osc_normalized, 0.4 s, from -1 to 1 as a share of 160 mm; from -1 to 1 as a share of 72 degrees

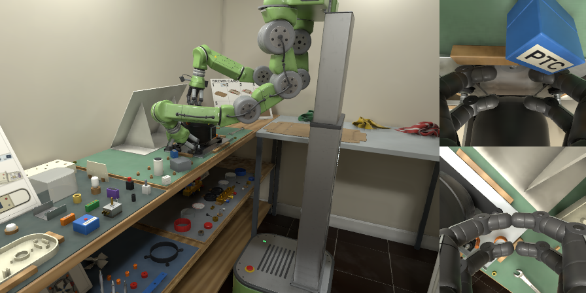R 524 8 996, 13 12 -98, 70 -71 1, 0, tips 18 -7 130, 18 6 130, -18 11 129, -18 -7 129. L 429 232 850, 1 -66 -75, 100 0 1, 31, tips 18 23 131, 18 -24 130, -18 -24 130, -18 21 130. Base. Camera -213 1314 1248, 39 -87 -29, -91 -42 2

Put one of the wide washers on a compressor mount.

[0.003, 0.000, -0.002, 0.000, 0.000, 0.000, 1.00, 0.000, 0.000, 0.000, 0.000, 0.000, 0.000, 0.000, 0.000, 0.000, 0.000, 0.000, 0.000, 0.001, -0.002, -0.001, -0.049, 0.004, 0.002, 0.57, 0.000, 0.003, -0.002, 0.000, 0.016, 0.001, 0.000, 0.011, 0.000, 0.000, -0.003, -0.002, 0.000, 0.000, 0.000]
